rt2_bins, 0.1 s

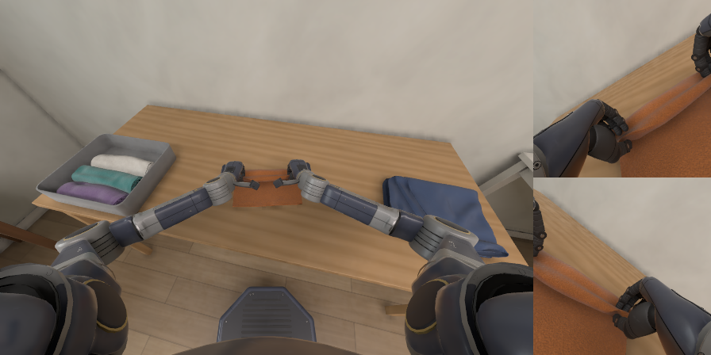R 577 -102 840, 32 10 -94, 95 3 32, 8, tips 17 37 123, 21 59 125, 4 60 125, -13 57 122, -28 58 109. L 568 104 840, 32 -10 -94, -95 1 -32, 15, tips 15 -32 125, 21 -62 125, 4 -62 125, -12 -61 122, -28 -63 109. Base. Head 0 52. Camera 109 0 1425, 62 0 -79, 0 -100 0

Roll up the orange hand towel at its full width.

0 128 128 128 127 134 129 217 128 125 129 128 130 128 128 130 128 128 130 128 128 130 128 128 128 128 128 134 128 210 128 128 128 128 127 128 128 128 128 128 126 128 128 126 128 128 128 128 128 128
